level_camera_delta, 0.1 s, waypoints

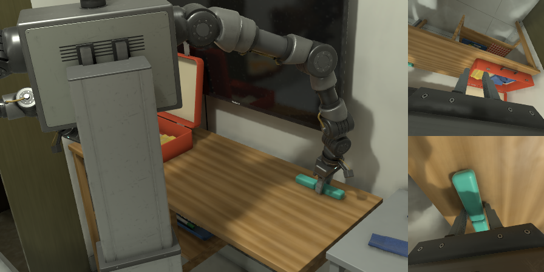R 357 945 1456, -12 97 22, -73 7 -68, 40. L -442 741 1475, 36 82 45, -78 -1 63, 30. Base. Camera 1727, -3 44 90, 100 7 0

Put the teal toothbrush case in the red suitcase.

R501500500500500500497 L500501500 B499500501
